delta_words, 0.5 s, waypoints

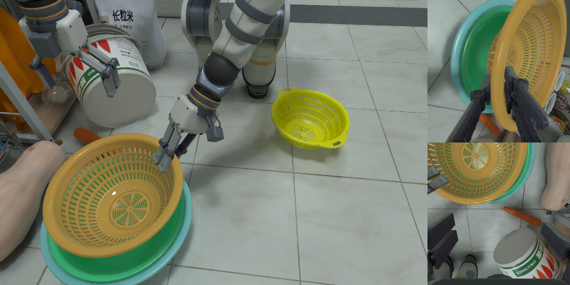R -268 356 453, 0 100 0, -99 0 13, 120. L -114 494 376, -53 77 -35, -65 -64 -41, 17. Camera 712, -2 76 65, 100 3 0

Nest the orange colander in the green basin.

R right 0 L left 23 down 2 away 4 cw 1 tipleft 1 close 17
